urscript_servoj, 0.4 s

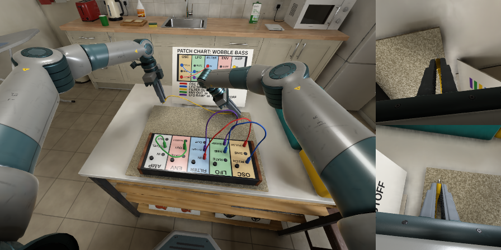R joints 91 1 -123 51 -95 101 -38, 734 -200 29, -5 -70 -71, -100 6 0, 10. L joints 94 28 -103 63 -71 76 -63, 760 204 72, -2 -21 -98, 100 -7 0, 11. Torso joints 689. Base. Head 6 47. Camera 137 9 563, 67 6 -74, 10 -100 0
servoj([1.5905, 0.0146, -2.1501, 0.8972, -1.6637, 1.7578, -0.6553]) # right
rq_move(234) # right
servoj([1.6372, 0.4944, -1.7949, 1.0966, -1.2392, 1.3236, -1.0929]) # left
rq_move(234) # left
set_torso([0.689])
set_base([0.000, 0.000, 0.0000])
set_head([0.0968, 0.8239])

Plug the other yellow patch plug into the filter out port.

servoj([1.7143, 0.1656, -2.0223, 1.0897, -1.5704, 1.7160, -0.6319]) # right
rq_move(255) # right
servoj([1.5644, 0.6100, -1.6146, 1.0974, -1.0256, 1.3076, -1.2404]) # left
rq_move(254) # left
set_base([0.000, 0.000, 0.0002])
